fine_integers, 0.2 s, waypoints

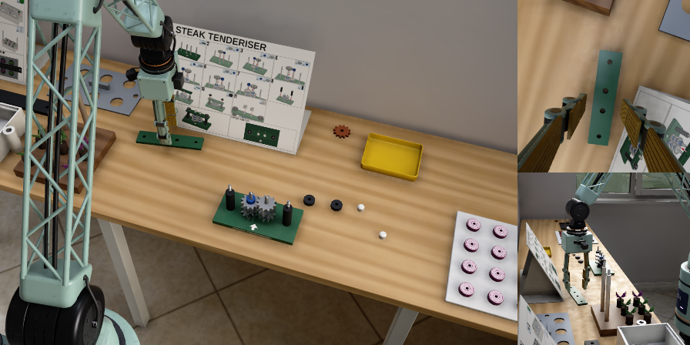R 710 97 57, 0 0 -100, 98 18 0, 64. Base. Camera -313 -502 1265, 61 19 -77, 31 -95 1
71027,9695,5693,20148,24071,-48,6406,0,0,0

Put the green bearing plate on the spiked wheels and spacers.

71113,9643,3293,20154,24079,-38,6406,-8,7,0
